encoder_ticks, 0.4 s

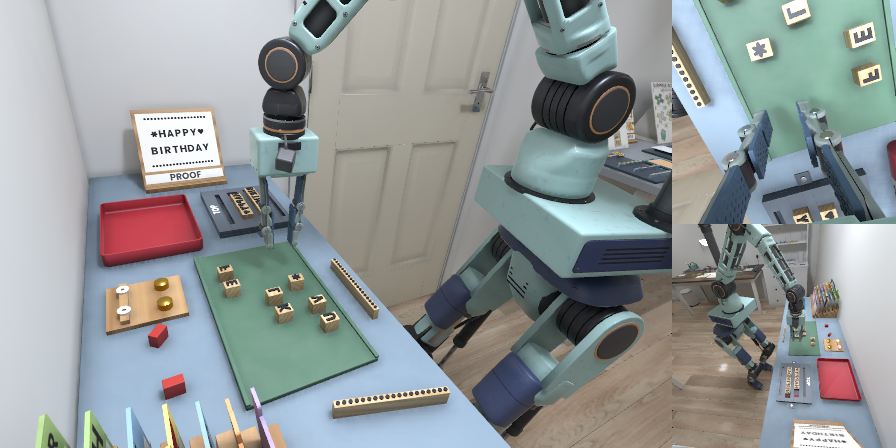R joints -8 35 -15 108 14 38 -119, 500 -35 76, 0 0 -100, 98 22 0, 30. Torso joints 359. Base. Camera 546 547 427, -21 -85 -48, -98 19 9
1962,2445,1879,3281,2207,2483,699,30,359,0,0,2048

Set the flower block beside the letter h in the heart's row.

1889,2434,1887,3324,2210,2454,777,30,359,0,0,2048
